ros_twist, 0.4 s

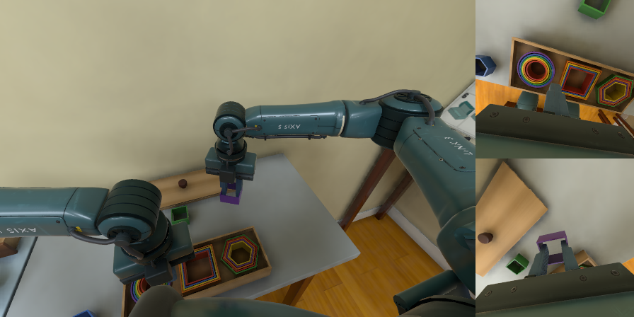R 447 -124 80, 0 1 -100, -51 -86 -1, 26. L 293 47 76, 0 -1 -100, 5 -100 1, 0. Base. Camera 109 -27 502, 71 -24 -66, -32 -95 0

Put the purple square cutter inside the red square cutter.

right_twist: {linear: {x: -0.181, y: 0.152, z: -0.001}, angular: {x: -0.02, y: 0.00, z: 0.66}}
right_gripper: {position: 0.030}
left_twist: {linear: {x: -0.019, y: 0.218, z: -0.001}, angular: {x: -0.01, y: -0.01, z: 0.10}}
left_gripper: {position: 0.000}
cmd_vel: {linear: {x: 0.000, y: 0.000}, angular: {z: 0.000}}
